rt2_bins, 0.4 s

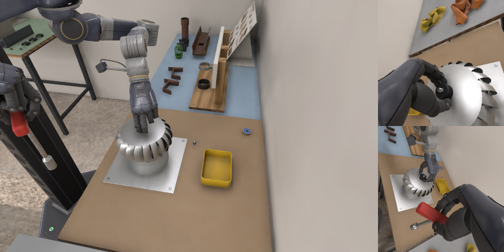R 328 -136 386, 0 0 -100, 49 87 0, 16, tips 14 29 124, 24 60 125, 5 61 126, -10 43 56, -22 41 51. L 396 119 173, 0 0 -100, -64 77 0, 29, tips 15 -23 124, 24 -67 125, 6 -67 125, -10 -41 66, -21 -40 59. Base. Camera 768 -279 665, -33 65 -69, 89 45 0

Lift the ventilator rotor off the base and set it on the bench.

0 128 128 128 128 128 128 251 128 128 128 128 128 128 128 128 128 128 128 128 128 128 128 128 128 128 128 128 128 222 129 118 126 127 134 127 127 133 127 128 128 125 129 128 126 128 128 128
